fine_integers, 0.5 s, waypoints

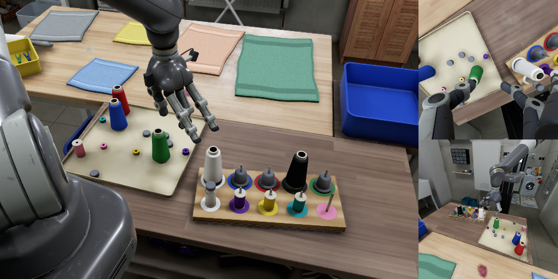R 568 74 999, -1 -4 -100, -38 -92 4, 53, tips 0 -39 176, 30 125 157, 0 37 178, -30 125 157. Base. Camera -98 -311 1620, 68 28 -68, 39 -92 0
56784,7413,99898,30434,-6000,-88,5290,0,-3900,17578,3034,12452,15685,0,3720,17837,-3034,12463,15703,0,0,0

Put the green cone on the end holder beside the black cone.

56210,12046,97004,30471,-5996,-102,5334,0,-3955,17577,3034,12389,15763,0,3732,17830,-3034,12497,15722,16,0,-1
